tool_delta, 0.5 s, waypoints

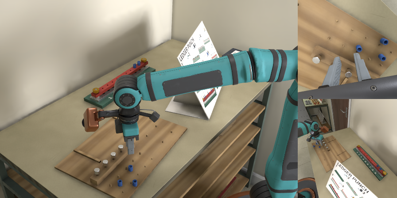R -64 792 900, 0 100 1, 18 1 -98, 28. Base. Camera 878, 0 55 83, 100 0 0

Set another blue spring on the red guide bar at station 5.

R494533529499500501500 B500500500
